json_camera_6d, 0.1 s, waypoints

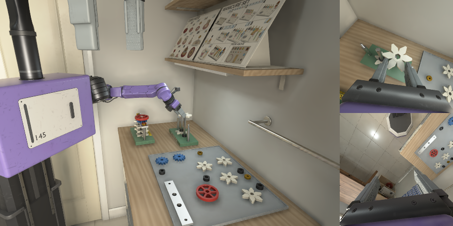R -79 -103 289, -1 95 30, 39 -28 88, 94. L 70 7 1243, 55 63 55, 52 26 -82, 46. Base. Camera 572, 1 -95 -30
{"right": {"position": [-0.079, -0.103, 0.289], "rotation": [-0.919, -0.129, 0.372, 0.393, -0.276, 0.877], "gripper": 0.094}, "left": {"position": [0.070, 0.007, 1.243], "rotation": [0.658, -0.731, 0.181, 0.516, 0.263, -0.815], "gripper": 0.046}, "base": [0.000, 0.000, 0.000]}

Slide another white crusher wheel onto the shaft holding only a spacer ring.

{"right": {"position": [-0.080, -0.103, 0.287], "rotation": [-0.920, -0.129, 0.371, 0.393, -0.276, 0.877], "gripper": 0.094}, "left": {"position": [0.070, 0.008, 1.249], "rotation": [0.657, -0.732, 0.179, 0.517, 0.265, -0.814], "gripper": 0.036}, "base": [0.000, 0.000, -0.001]}
